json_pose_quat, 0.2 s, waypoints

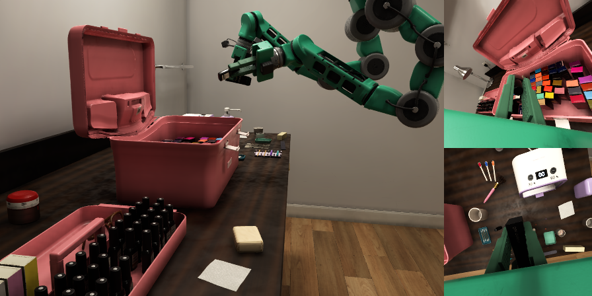R 508 -203 1027, 34 0 -94, 0 -100 -1, 24. L 445 242 1067, 87 41 -27, 1 -57 -82, 15. Base. Camera 248 1418 1086, 17 -96 -21, -98 -18 1
{"right": {"position": [0.508, -0.203, 1.027], "rotation": [0.003, -0.985, 0.001, -0.174], "gripper": 0.024}, "left": {"position": [0.445, 0.242, 1.067], "rotation": [0.404, -0.764, 0.230, -0.448], "gripper": 0.015}, "base": [0.000, 0.000, 0.000]}

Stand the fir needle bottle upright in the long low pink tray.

{"right": {"position": [0.508, -0.202, 1.027], "gripper": 0.022}, "left": {"position": [0.446, 0.272, 1.069], "rotation": [0.351, -0.817, 0.199, -0.413], "gripper": 0.009}}
